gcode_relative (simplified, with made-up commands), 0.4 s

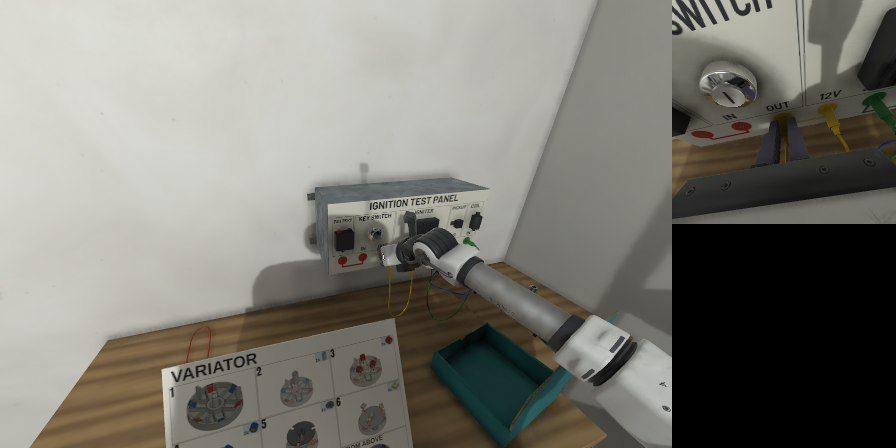R 807 -188 283, 80 17 -57, 21 -98 1, 11. Base. Camera 263 -6 633, 91 -6 -41, -7 -100 0

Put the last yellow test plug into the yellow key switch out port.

G91 G1 X3.9 Y1.1 Z0.0 A0.0 B0.0 C0.0 S25.3
M100 (base) -0.4 0.0 0.0
